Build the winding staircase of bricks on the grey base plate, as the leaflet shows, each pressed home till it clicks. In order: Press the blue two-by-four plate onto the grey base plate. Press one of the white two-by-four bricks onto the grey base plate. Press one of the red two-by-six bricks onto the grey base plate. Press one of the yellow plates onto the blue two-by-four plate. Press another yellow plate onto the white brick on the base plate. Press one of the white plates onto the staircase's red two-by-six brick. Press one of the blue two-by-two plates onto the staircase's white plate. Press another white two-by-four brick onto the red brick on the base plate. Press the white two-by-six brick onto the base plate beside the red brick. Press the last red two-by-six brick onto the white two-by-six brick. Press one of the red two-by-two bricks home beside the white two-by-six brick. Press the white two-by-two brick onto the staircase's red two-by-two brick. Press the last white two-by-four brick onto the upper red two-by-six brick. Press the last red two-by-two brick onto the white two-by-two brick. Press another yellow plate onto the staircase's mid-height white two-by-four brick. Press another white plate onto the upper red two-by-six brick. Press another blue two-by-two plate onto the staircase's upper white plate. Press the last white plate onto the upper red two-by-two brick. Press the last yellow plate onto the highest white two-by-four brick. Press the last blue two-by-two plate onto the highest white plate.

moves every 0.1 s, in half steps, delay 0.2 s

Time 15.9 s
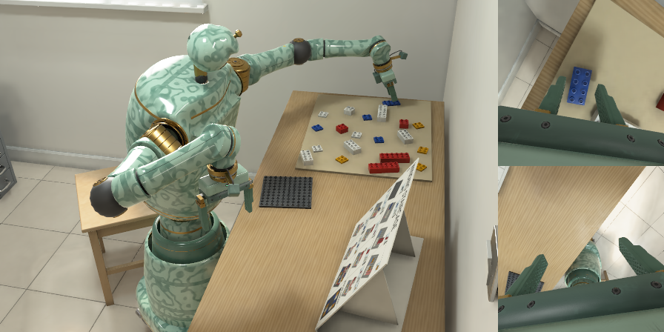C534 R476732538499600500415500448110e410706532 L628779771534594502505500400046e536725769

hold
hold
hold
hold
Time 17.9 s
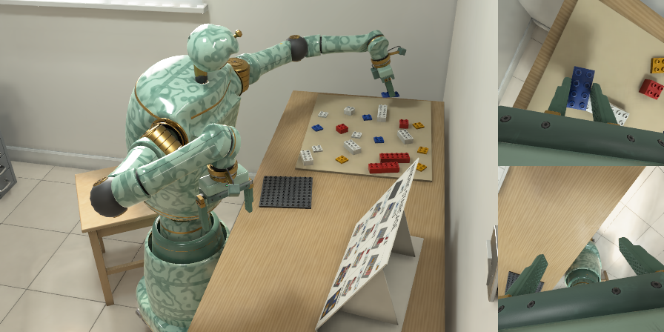C534 R476732538499600500415500448110e410706532 L621769760533594497495499400031e532721774

L460498430502526500500
L460500430502528502500
L458502430502528502500
L460508430502526500500
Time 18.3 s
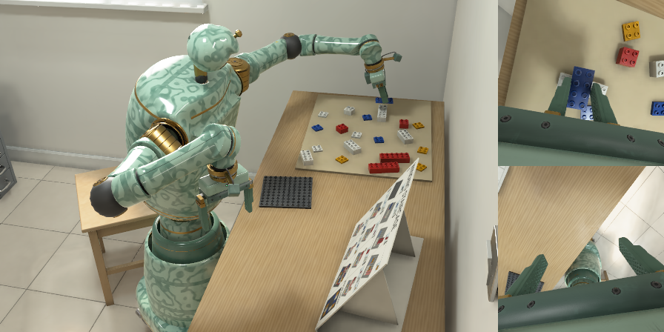C534 R476732538499600500415500448110e410706532 L613769745532594493476501403031e528721777

L460514430500526498500
L459526432500524500500
L461544436498520500500
L471552448496512500500
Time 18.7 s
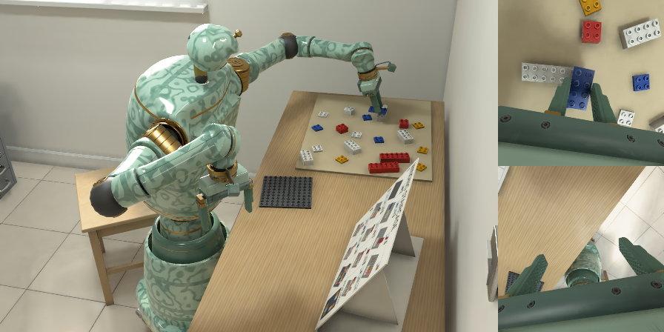C534 R476732538499600500415500448110e410706532 L604773730531594488459502409031e526722778

L483546471496506500500
L493532490
L496518498
L500508500
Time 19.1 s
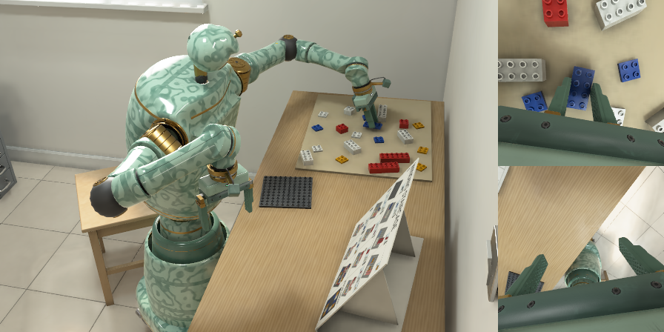C534 R476732538499600500415500448110e410706532 L601782725531594485456501410031e527724778

L500504500
L500504500
hold
hold
L498502500500500500515
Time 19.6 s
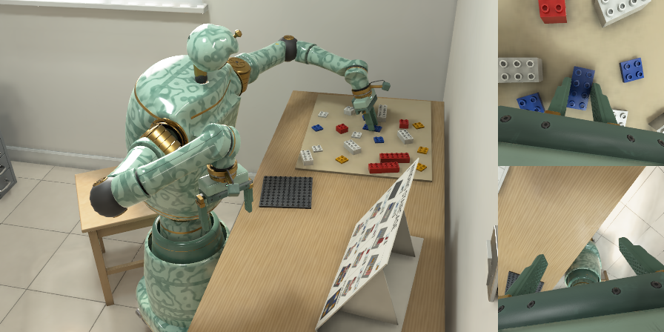C534 R476732538500600500415500448110e410706532 L601783725531594485456500410031e527724778

L498500500500500502500
L500498502502500506500
L500498502505500510500
L498500500509500518500
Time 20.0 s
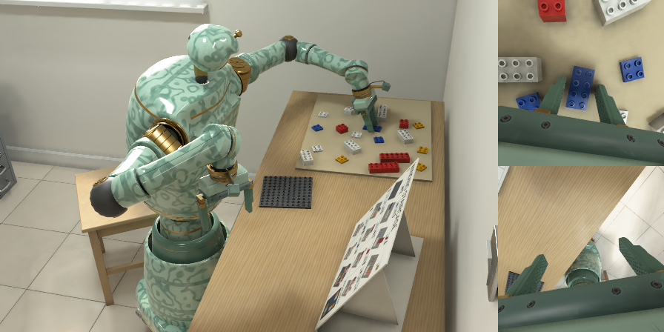C534 R476732538499600500415500448110e410706532 L601783725529595485456500410046e527724778

L496500502513500527500
L496500502514500531500
L496498502515500529500
L496498500513500523500
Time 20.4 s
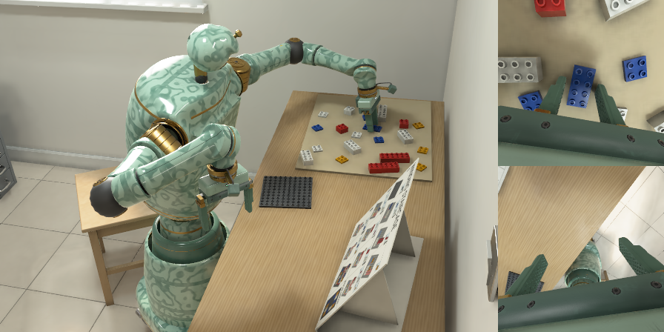C534 R476732538500600500415500448110e410706532 L600783725509599495455499411046e534725771

L498498500509500514500e521490475
hold
hold
hold
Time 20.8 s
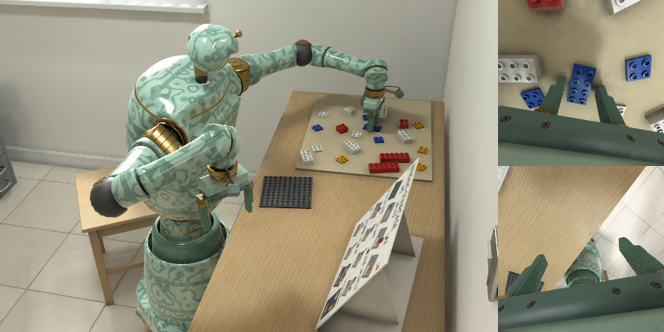C534 R476732538499600500415500448110e410706532 L600783725500600500455500411046e539723766

hold
L500500500500500500474
hold
hold
hold
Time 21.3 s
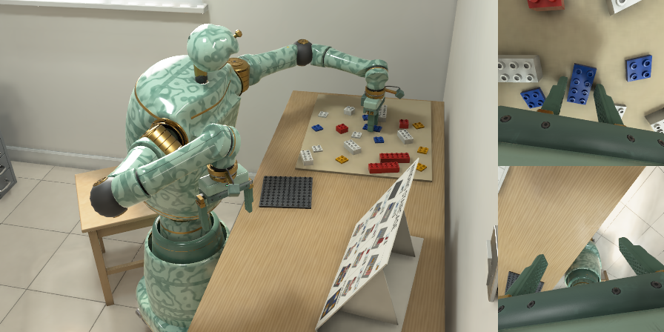C534 R476732538500600500415500448110e410706532 L600783725500600500455500411031e539723766

L498490500
L496474500
L483462485500502500500
L456460464500504502500
L435468445500512502500
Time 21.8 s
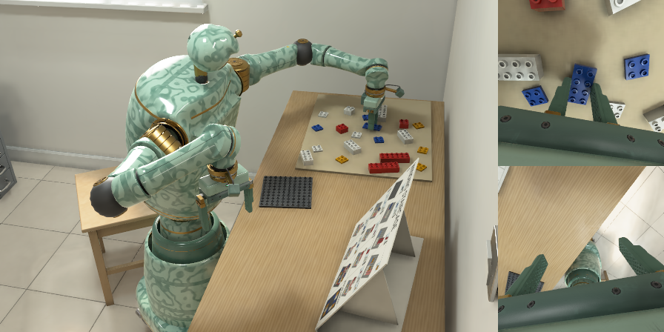C534 R476732538499600500415500448110e410706532 L599778724500600500455500411031e539722766

L419480434500524502500
L414490428500534502500
L412494425500538502500
L412498425500540502500
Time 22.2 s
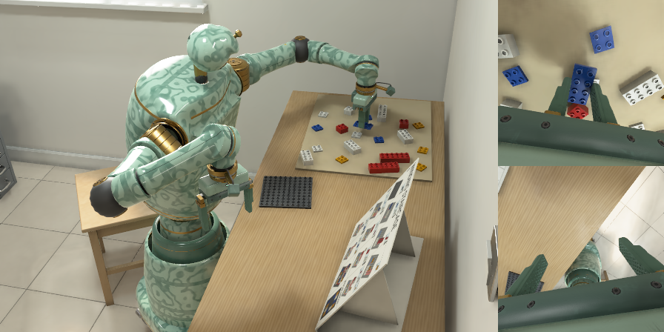C534 R476732538499600500415500448110e410706532 L585774713500600501444501417031e537721768

L412500425498540502500
L412500425498538502500
L412500425500540502500
L412500425500540502500
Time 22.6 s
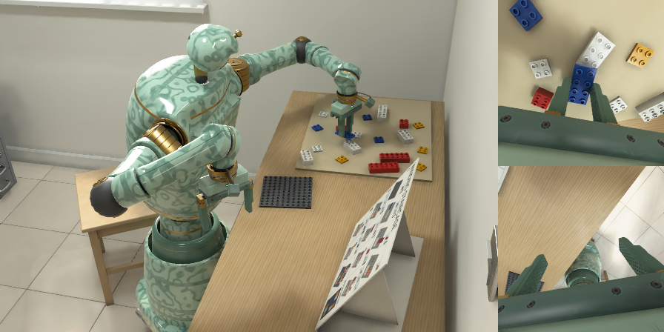C534 R476732538499600500415499448110e410706532 L565773695501600500421501439031e540721764

L412500425500540502500e537498442
L412500425498538502500e537498434
L412500425498538502500
L412500423500540502500
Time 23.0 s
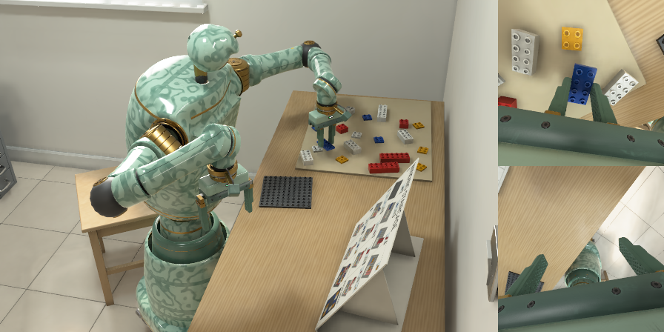C534 R476732538499600500415499448110e410706532 L546773680500600501407501464031e548721752

L412500423500540500500
L412502423498540500500
L412502425498540502500
L412506425500534502500
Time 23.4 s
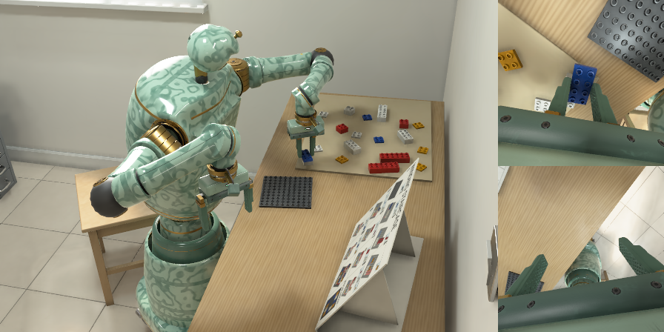C534 R476732538499600500415499448110e410706532 L527773664501600500400501492031e555721731

L416510428500524502500
L429516440498516502500
L452520460498508502500
L475518479
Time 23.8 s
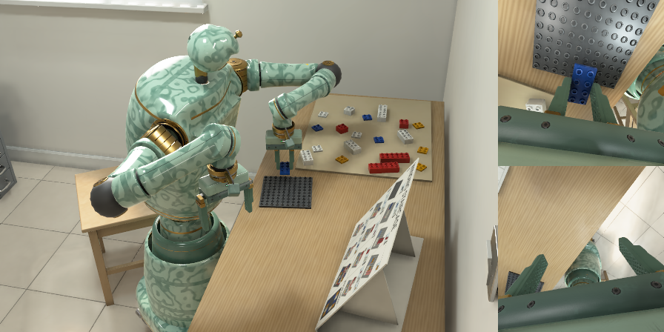C534 R476732537499600500415499448110e410706532 L511775651500600501401500510031e556723706

L488510491
hold
hold
hold
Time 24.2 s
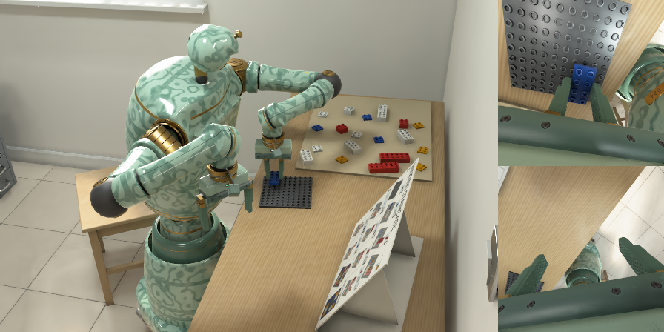C534 R476732538500600500415500448110e410706532 L507778646499600500401499512031e555725702

L496504500
L492510500
L490512497
L492510498498500500500
L494506500
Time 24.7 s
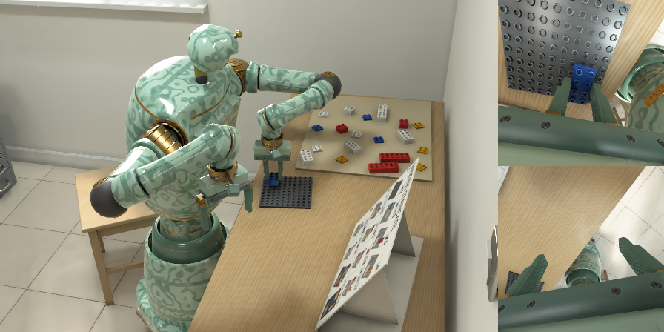C534 R476732538499600500415500448110e410706532 L505780646500600500401500512031e554727701

hold
hold
hold
L500502500
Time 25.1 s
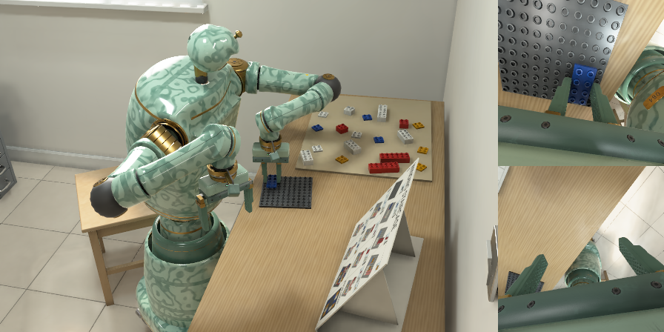C534 R476732538500600500415500448110e410706532 L505781646499600499401500512031e554727701

L500504502
L498506502
L498506502
L498506500
L500506500
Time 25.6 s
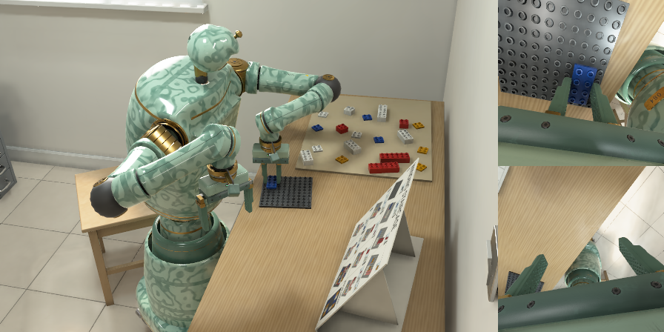C534 R476732538500600500415500448110e410706532 L505782646500600499401500512031e554728701

L500512500
L500518500
L500522500
L500526500
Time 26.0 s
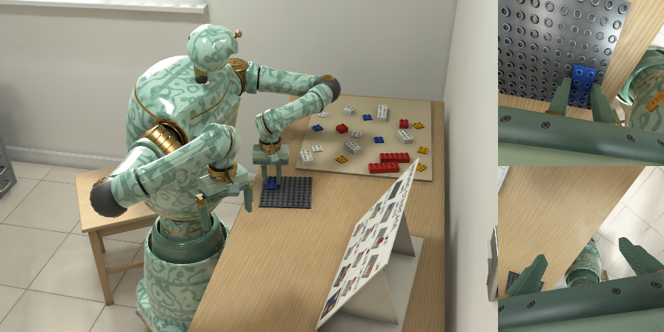C534 R476731538500600500415500448110e410706532 L505783646500600499401500512031e554729701

hold
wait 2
L500510502
L500500502500500502510
L500498502
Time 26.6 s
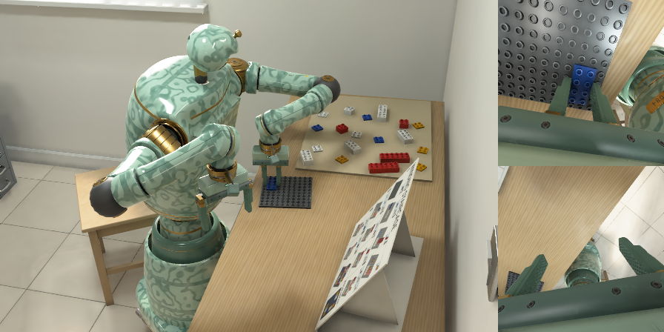C534 R476732538500600500415500448110e410706532 L505783646499600499401500512031e554729701

L498498500500500500500
L498498500
L500496500
L504484502
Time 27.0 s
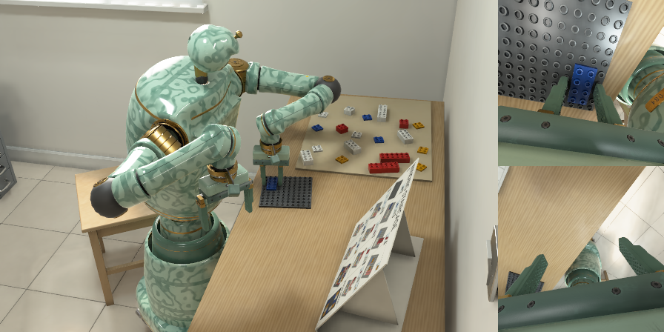C534 R476732538500600500415500448110e410706532 L504783646499600499401499512041e554729701

L510470506
L533460522500496500500
L558460539502492500505
L575470556502488500500
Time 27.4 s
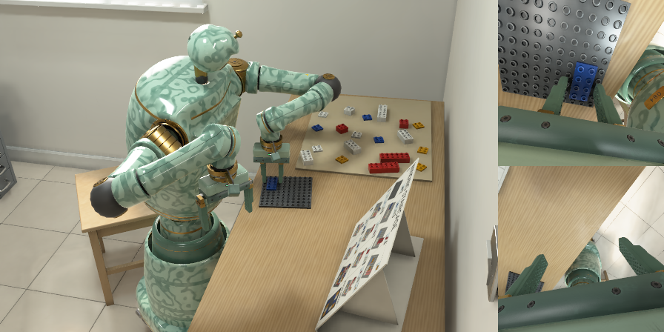C534 R476732537500600500415500448110e410706532 L508778648499600499401499511041e555725705

L579482566500484498500
L576492574500482498500
L570498578502482500500e482500613
L562502581502484500500
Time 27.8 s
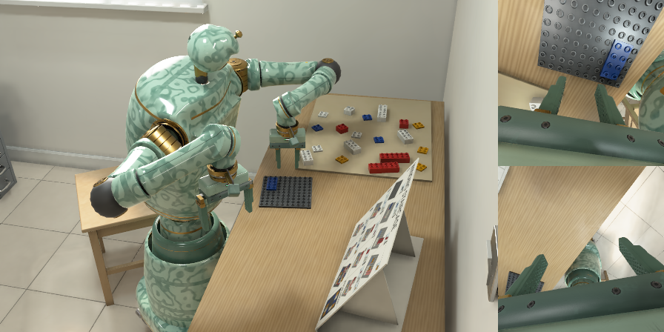C534 R476732538500600500415500448110e410706532 L522773659500600499400500502046e556721728

L554506581502486498500
L537510564502490498500
L520510541
L509506518
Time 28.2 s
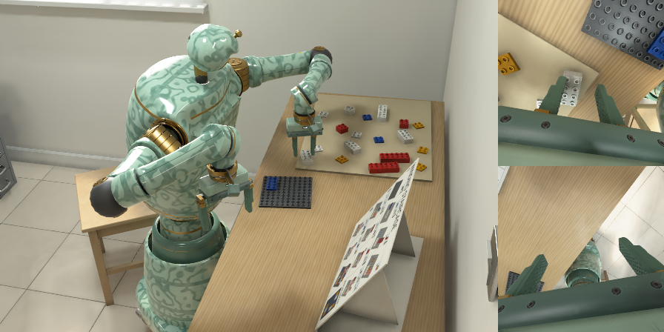C534 R476732538500600500415500448110e410706532 L535774676500600500400500491046e549721749

hold
hold
hold
L494504498
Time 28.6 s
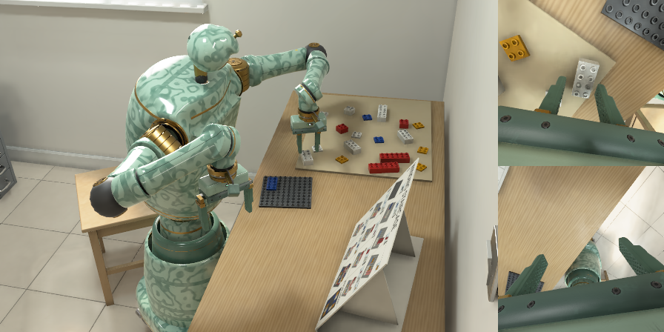C534 R476732538500600500415500448110e410706532 L537775679500600500401500490046e548721751

L492508498
L494520498
L496528500
L498526500
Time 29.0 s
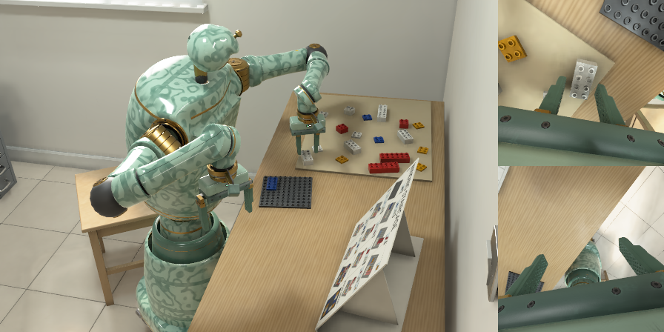C534 R476732538500600500415500448110e410706532 L536778679500600501400500490046e549722751

L500518500
hold
hold
hold
